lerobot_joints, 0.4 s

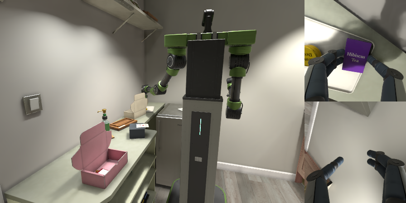R joints 0 -6 138 -24 -104 -37, 527 -268 210, 87 -1 -49, 40 61 68, 57, tips 0 -37 145, 12 36 146, -12 37 146. L joints 45 40 51 8 -51 159, 571 708 25, -5 10 -99, 88 47 0, 53, tips 0 37 145, 12 -32 146, -12 -34 147. Torso joints 650. Base. Camera -1287 -42 540, 92 31 -23, 32 -95 0
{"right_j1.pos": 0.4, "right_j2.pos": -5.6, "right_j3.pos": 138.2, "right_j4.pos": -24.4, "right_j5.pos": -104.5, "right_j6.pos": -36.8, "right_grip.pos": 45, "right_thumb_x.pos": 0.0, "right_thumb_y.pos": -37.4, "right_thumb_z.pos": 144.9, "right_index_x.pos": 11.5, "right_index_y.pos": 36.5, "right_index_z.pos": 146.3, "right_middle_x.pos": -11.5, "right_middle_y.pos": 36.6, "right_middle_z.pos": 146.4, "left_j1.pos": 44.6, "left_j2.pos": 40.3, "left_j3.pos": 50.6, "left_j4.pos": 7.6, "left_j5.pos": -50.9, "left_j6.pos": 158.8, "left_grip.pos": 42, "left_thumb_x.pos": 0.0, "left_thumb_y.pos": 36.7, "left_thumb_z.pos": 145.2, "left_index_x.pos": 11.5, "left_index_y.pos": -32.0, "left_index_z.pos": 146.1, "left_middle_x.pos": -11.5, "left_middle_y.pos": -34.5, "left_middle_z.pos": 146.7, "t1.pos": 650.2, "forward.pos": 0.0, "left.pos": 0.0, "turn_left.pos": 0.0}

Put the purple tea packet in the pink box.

{"right_j1.pos": 0.4, "right_j2.pos": -5.6, "right_j3.pos": 138.2, "right_j4.pos": -24.3, "right_j5.pos": -104.5, "right_j6.pos": -36.8, "right_grip.pos": 45, "right_thumb_x.pos": 0.0, "right_thumb_y.pos": -37.7, "right_thumb_z.pos": 145.0, "right_index_x.pos": 11.5, "right_index_y.pos": 36.8, "right_index_z.pos": 146.3, "right_middle_x.pos": -11.5, "right_middle_y.pos": 36.9, "right_middle_z.pos": 146.5, "left_j1.pos": 44.5, "left_j2.pos": 40.1, "left_j3.pos": 54.1, "left_j4.pos": 7.0, "left_j5.pos": -54.3, "left_j6.pos": 159.8, "left_grip.pos": 29, "left_thumb_x.pos": 0.0, "left_thumb_y.pos": 26.9, "left_thumb_z.pos": 144.1, "left_index_x.pos": 11.5, "left_index_y.pos": -27.5, "left_index_z.pos": 146.1, "left_middle_x.pos": -11.5, "left_middle_y.pos": -26.5, "left_middle_z.pos": 145.6, "t1.pos": 650.1, "forward.pos": 0.2, "left.pos": 0.0, "turn_left.pos": 0.0}
